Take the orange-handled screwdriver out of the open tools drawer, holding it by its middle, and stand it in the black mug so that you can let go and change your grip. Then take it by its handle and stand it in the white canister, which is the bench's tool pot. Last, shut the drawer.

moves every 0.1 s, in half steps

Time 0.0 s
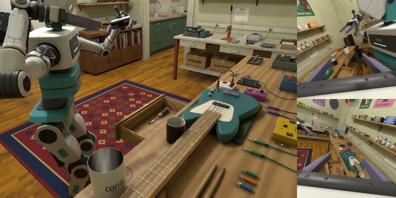C527 R442529472589529534540482410128e389560394 L450548564498521402403524508128e409594643

hold
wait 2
Re508502503
Re515502504
Re518500503 Le500500500
Re519500507
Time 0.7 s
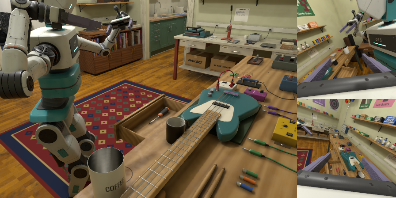C527 R442529472589529534540482410128e392560394 L450548564498521402403524508128e409594643

Re524500506
R510504503499500502460e521500506
R531514509497498508460e503500500
R549522515494496511460e488496499
R559526518493496512460e521496506
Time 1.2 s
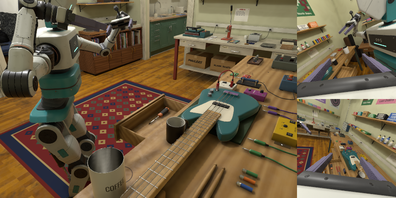C527 R448531474587534535542482411103e394559395 L450548564498521402403524508128e409594643

R564530522495494514460e559500518
R575542527493494515460
R582554531492494517460
R579560535493494515463
R573566536492494514500
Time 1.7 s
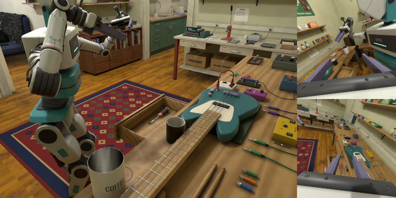C527 R468544482579549537550483415048e413562401 L450548564498521402403524508128e409594643

R567572537492496514500
R563578536495496514500
R556582538495494514500
R549586538493494515500
R542592537493494515500
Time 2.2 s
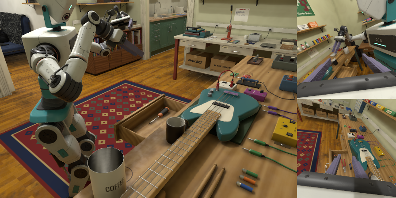C527 R485566492569563537557485419046e425570410 L450548564498521402403524508128e409594643

R535594537493494515500
R527596536492494517500
R520600536492494517500
R514602534491494518500
R511602531490492520500
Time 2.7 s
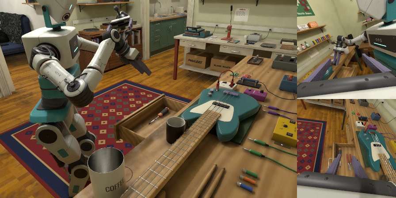C527 R492594502555576535564489424046e431579418 L450548564498521402403524508128e409594643

R511602531491492521500
R516602532490492523500
R522598530487492523500
R531594529487490523500
R538590529489490524500
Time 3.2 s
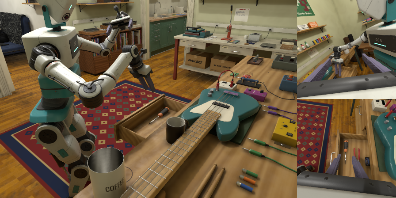C527 R498622511533590530572496431046e439587431 L450548564498521402403524508128e409594643

R544586529489492524500
R543576526490492523500
R538564522491492518500
R532548517493494512500
R527536514494496511500
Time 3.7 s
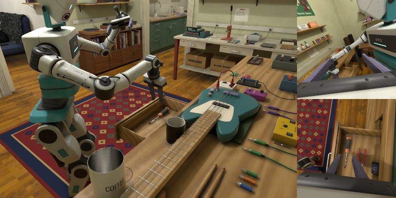C527 R508642518512597522577505437046e447588451 L450548564498521402403524508128e409594643

R519524507497498508500
R512514504498500503500
hold
R502500501
hold
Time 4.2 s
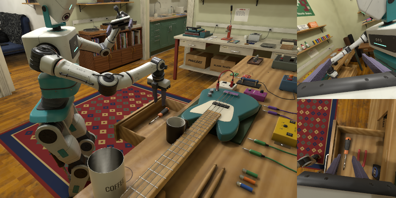C527 R511646519508598520578507437046e449587457 L450548564498521402403524508128e409594643

hold
R502520504
R501542508
R501560511500498500500
R504568511
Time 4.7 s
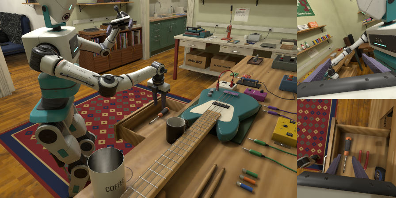C527 R511654521507598520578507438046e448590459 L450548564498521402403524508128e409594643

R503568510
R503558510
R501548508501500498500
R501538506
R502528504
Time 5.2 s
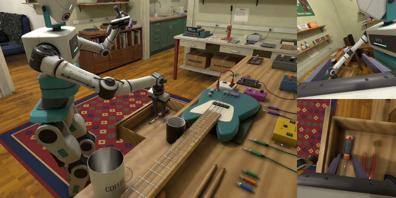C527 R512669523508598521578507438046e447596464 L450548564498521402403524508128e409594643

R500518503
R502508501
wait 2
R500498500500500500460
R500500500500500500460
R500500500500500500460
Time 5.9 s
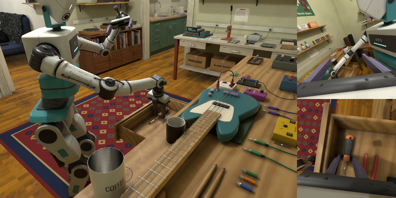C527 R512671523508597521578507438046e446596466 L450548564498521402403524508128e409594643

hold
R500500500500500500473
hold
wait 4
R500476500
R500450500
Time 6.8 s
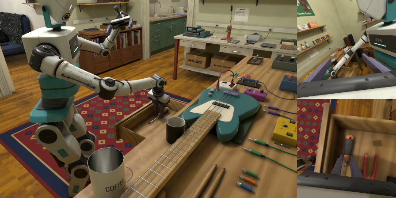C527 R512670523508598521578507438027e447596465 L450548564498521402403524508128e409594643

R501426498
R501410496503502500500
R505402484507504498500
R506402469512504494500
R510406455516506492500
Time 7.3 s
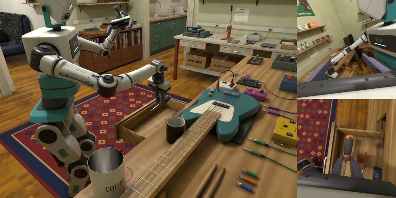C527 R513645520512596525577507436027e448588454 L450548565498521402403524508128e409594643

R514410445520508490500
R516414439523510487500
R516418437522510484500
R517420432521510483500e464496429
R518422428521510483500e462498435
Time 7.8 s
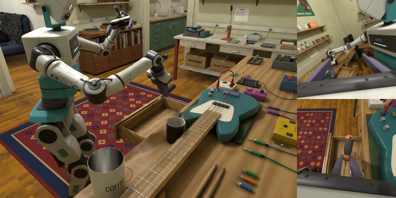C527 R518621502528587542572510431027e441585432 L450548564498521402403524508128e409594643

R520428425520512480500
R521430420519512479500
R521434417519512479500
R522438413518514476500
R522444409518514473500
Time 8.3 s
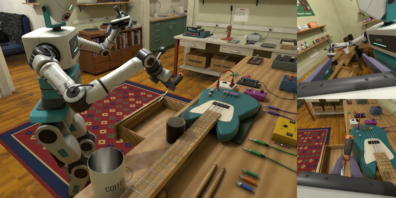C527 R524602480549570552565510425027e427584415 L450548564498521402403524508128e409594643

R523448404515514474500
R523454402514514473500
R524462400512516471500
R523468399512516471500
R521474400511516473500
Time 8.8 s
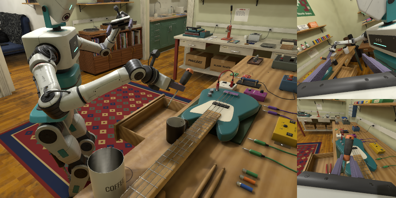C527 R530590453572546552556505417027e411583404 L450548564498521402403524508128e409595643

R520482412507514475500
R516486427506512479500
R511490443504510485500
R509494459503508490500
R506498479502504494500
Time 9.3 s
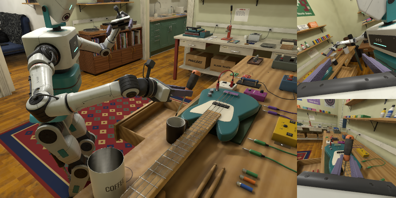C527 R534586434584529546548500412027e404584401 L450548564498521402403524508128e409594643

hold
hold
R499500502
hold
hold
R494522498
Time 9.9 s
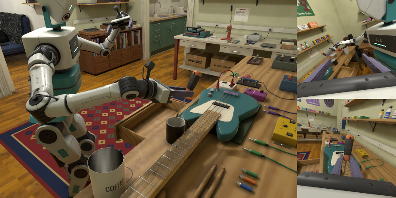C527 R534587433584529545547500412027e404584401 L450548564498521402403524508128e409594643

R489544494498500499500
R485562491
R482572491
R482570494501498498500
R485562493
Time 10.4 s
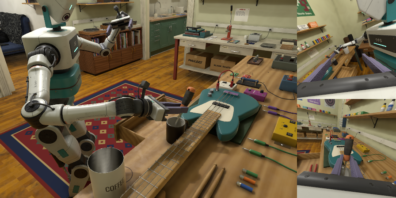C527 R530605431584528546548499412027e398590401 L450548564498521402403524508128e409594643

R488552493
R491540495497500500500
R492528497
R494516498
R497510500
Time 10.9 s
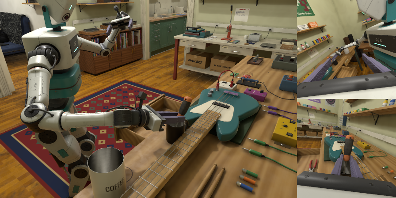C527 R528614429584528546548498412027e396595402 L450548564498521402403524508128e409594643

hold
hold
hold
R500498500501500498515
hold
hold
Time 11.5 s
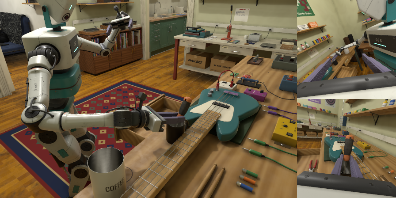C527 R528614430585528546548498412027e396596403 L450548564498521402403524508128e409594643

hold
hold
hold
R500496500499500504523
R502490501494500511500
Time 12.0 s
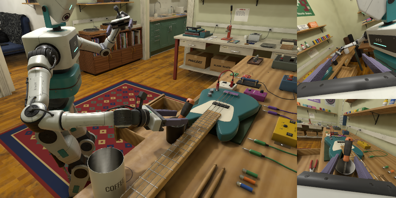C527 R528613430584530546548499412065e396595402 L450548564498521402403524508128e409594643

R502480501489500517500
R499476502489500524500
R500474500487500530500
R503474500484500531500
R506476499484502531500
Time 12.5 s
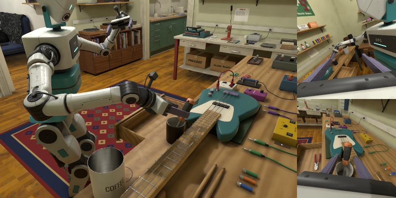C527 R528606430573555540548499412065e403581400 L450548564498521402403524508128e409594643

R508480503484502531500
R509480505484500531500
R509478505483500532500
R508478503484502531500
R505480504486502527500
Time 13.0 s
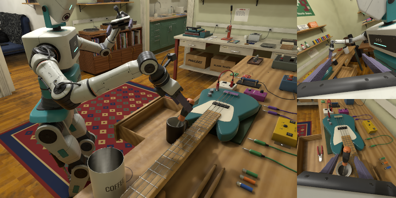C527 R531601431554579529547500412065e423577410 L450548564498521402403524508128e409594643

R503484502489500521500
R503486502492500517500
R503490502494500511500
R502496501496500505500
hold
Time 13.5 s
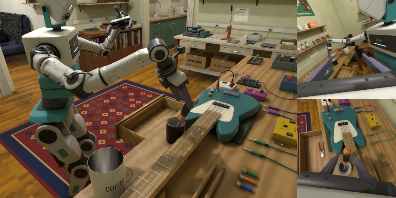C527 R531598431544586524547500412065e433570417 L450548564498521402403524508128e409594643

hold
hold
R512520507500498500500
R522540514498496499500
R522542514
R515530507
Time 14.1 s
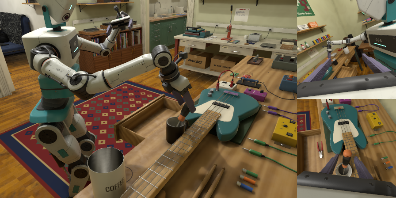C527 R535605434544586524549500413065e435572419 L450548564498521402403524508128e409594643

R508514503500500500500
hold
R500500500
R498500499500500500460
R500500500500500500460
R500500500500500500460
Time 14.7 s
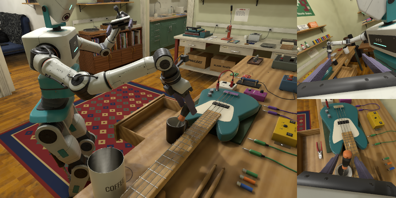C527 R536607434544587524549500413065e435573420 L450548564498521402403524508128e409594643

hold
R500500500500500500460
R500500500500500500467
hold
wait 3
R508478499501504498500
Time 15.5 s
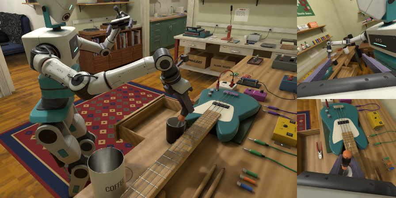C527 R536606434544586524549500413033e435573420 L450548564498521402403524508128e409594643

R514454498501512498500
R516430495501518498500
R516414489500522497500
R504408475500526497500
R489410461501528496500
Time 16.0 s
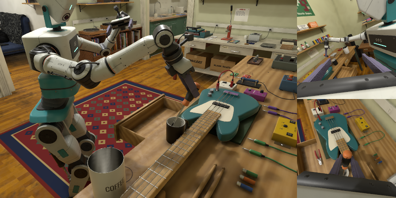C527 R539585430550585516530500405033e438563423 L450548565498521402403524508128e409594643

R468428443501524496500
R450448431500520497500
R439460425501518498500
R437464424501516498500
R436468426501516498500
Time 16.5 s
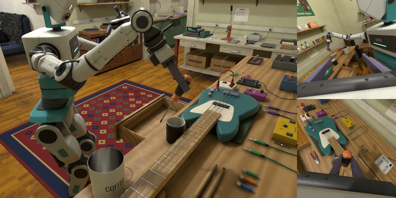C527 R524571410555583506512499401033e428560413 L450548564498521402403524508128e409594643

R436470426501516498500
R435474424501516498500
R433480423500514500500
R433490423498514499500
R432496425500514497500
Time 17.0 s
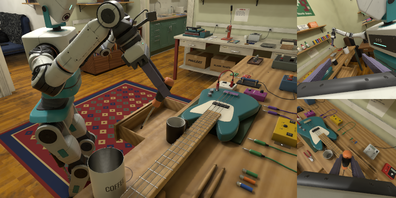C527 R506566389557582498497499400033e414560402 L450548564498521402403524508128e409594643

R430500423501512498500
R430502423500512500500
R432502425500512500500
R434502429500512500500
R440502436500510500500
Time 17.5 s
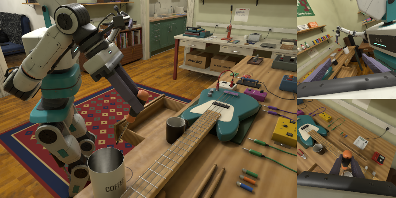C527 R487566368557582492486500401033e397560395 L450548564498521402403524508128e409594643

R452500448500508500500
R462500461500506500500
R474502472500506500500
R487500485
R496500495
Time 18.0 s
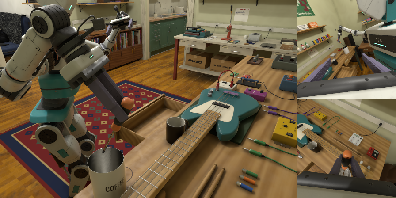C527 R479567359557581489481500402033e390559394 L450548564498521402403524508128e409594643

hold
hold
R494520501
R489546501
R482566504498500499500
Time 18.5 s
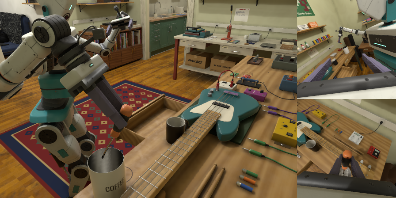C527 R478574359557581488481500402033e383558393 L450548564498521402403524508128e409594643

R480576507
R480582507
R478584506
R479578504
R482566504
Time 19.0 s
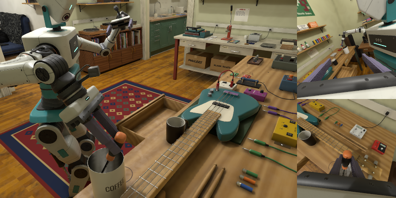C527 R473596361558581488481499402033e365555394 L450548564498521402403524508128e409594643

R486552505
R489542504
R493530502
R494518501
R497508500
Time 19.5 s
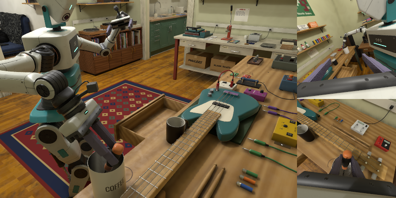C527 R471605362557581488481500402033e361554395 L450548564498521402403524508128e409594643

hold
R500500500
hold
R500500500500500500521
hold
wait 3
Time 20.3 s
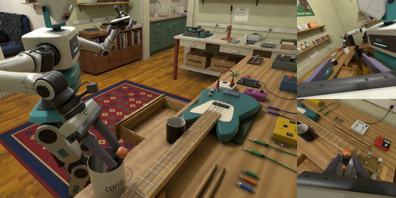C527 R471605362557581488481500402054e361554395 L450548564498521402403524508128e409594643

hold
R499496502
R495480504
R490460507
R493444525502502501500e497500500
